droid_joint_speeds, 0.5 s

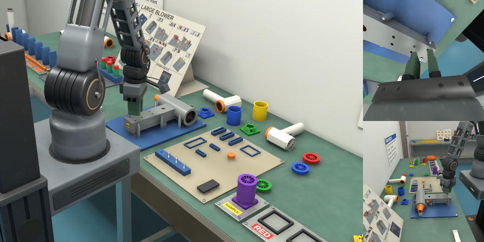R joints -22 21 134 0 25 78, 355 120 97, 0 0 -100, -83 -55 0, 20. Torso joints 538. Base. Camera -519 -899 787, 64 60 -48, 70 -72 4

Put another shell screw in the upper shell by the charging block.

[0.62, -0.13, 0.22, -0.02, -0.10, -1.54, 0.79, 0.000, 0.000, 0.000, 0.000]
